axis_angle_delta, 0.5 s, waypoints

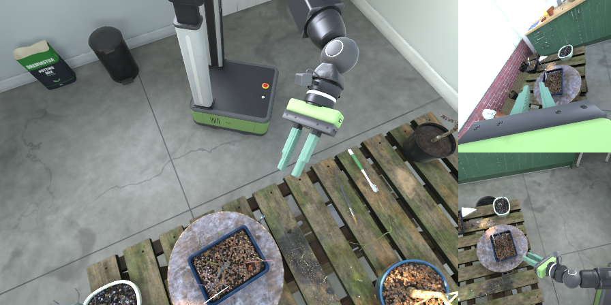R 298 -880 384, -20 -87 -45, -84 39 -37, 24. Camera 214 -1080 901, -10 37 -92, 98 21 -2

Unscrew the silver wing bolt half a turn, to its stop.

position: 0.0 0.0 -6.1; rotation: 0.97 -0.26 -0.02 1.0
